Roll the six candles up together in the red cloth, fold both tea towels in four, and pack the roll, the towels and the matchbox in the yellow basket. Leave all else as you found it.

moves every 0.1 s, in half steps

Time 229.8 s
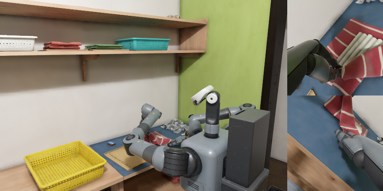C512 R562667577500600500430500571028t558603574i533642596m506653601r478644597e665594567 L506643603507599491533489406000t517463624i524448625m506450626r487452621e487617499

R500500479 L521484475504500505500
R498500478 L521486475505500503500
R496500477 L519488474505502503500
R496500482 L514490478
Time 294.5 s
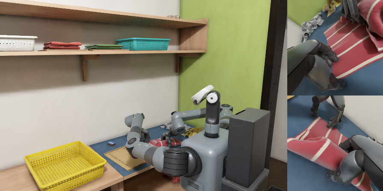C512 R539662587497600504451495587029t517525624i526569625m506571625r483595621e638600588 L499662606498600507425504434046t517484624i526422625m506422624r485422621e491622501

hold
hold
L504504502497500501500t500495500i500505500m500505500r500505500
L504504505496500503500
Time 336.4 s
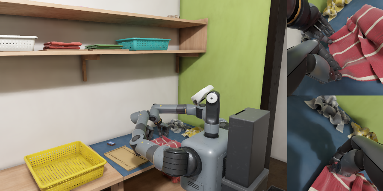C512 R534658627499600501576500565000t516539625i524553625m506551627r487548621e601599591 L508658609498600505425501434000t515468625i523454623m506452625r487452621e497620506

R507478492504500505500 L507478492504500505500
R508474490504500505500e522478498 L508476490506500506500
R508474489506500506500e517476498 L508476489506500506500
R508476489507500504500e520478497 L508476489505500503500
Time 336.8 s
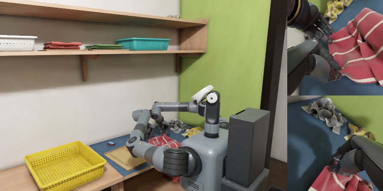C512 R536653624495600505576500565000t516539625i524553625m506552627r487548621e605595591 L510652607494599509425501434000t515468625i523454623m506452625r487452621e492621502

R508476489507500504500 L511478488505500503500
R511478488506500506500 L509480487506500506500
R510478485504500505500 L510480485506502506500
R512480486504500505500 L511480483506500506500e478498481
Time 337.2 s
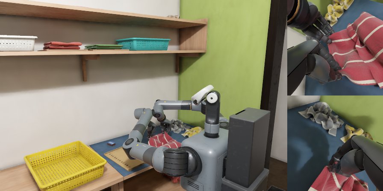C512 R538648622492599510576500565000t516539625i524553625m506552627r487548621e609592591 L512647604490599514424502434000t515468625i523454623m506452625r487452621e488622499

R511480483506500506500 L514480483506500506500m500505497
R513482484506500506500 L514482483506500506500
R514482483506500506500 L514482483505500503500
R514484483507500504500 L514484483505500503500
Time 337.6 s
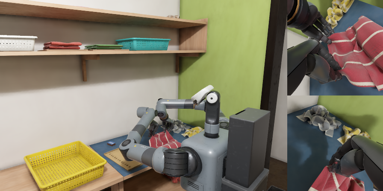C512 R541644618487598515576500565000t516539625i524553625m506552627r487548621e615590590 L515643601486597518425502434000t515468625i523454623m506452625r487452621e484622495

R514484483505500503500 L512486482506500506500
R513486480504500505500 L515488481506502506500
R514486478506500506500 L516488479506500506500
R516488479506500506500 L516488479506500506500
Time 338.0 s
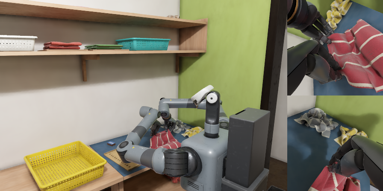C512 R543642615484597519576500565000t516539625i524553625m506552627r487548621e619589590 L517641597483596522425502434000t515468625i523454623m506452625r487452621e481623492

R516490479506500506500 L516490479504500505500
R516492479504500505500 L516492479504500505500
R516490479505500503500 L517492477506500506500
R514492483505500503500 L515492481
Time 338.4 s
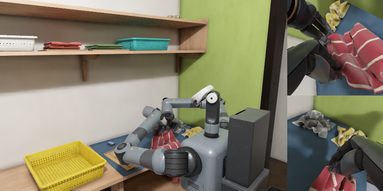C512 R547639610480595523576500565000t516539625i524553625m506552627r487548621e624588589 L521639593479594527425501434000t515468625i523454623m506452625r487452621e479624489

R510494485504500505500 L510494485504500502500
R507496492 L507496492
hold
hold
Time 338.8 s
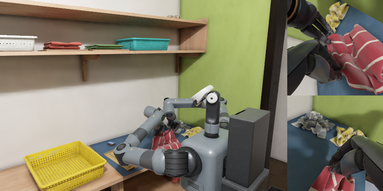C512 R548638609478594525576500565000t516539625i524553625m506552627r487548621e626587588 L522638591478593528425502434000t515468625i523454623m506452625r487452621e478624488

hold
hold
R504500493502500501500 L504500493503500504500
R509502487504500502500 L508502489504500505500
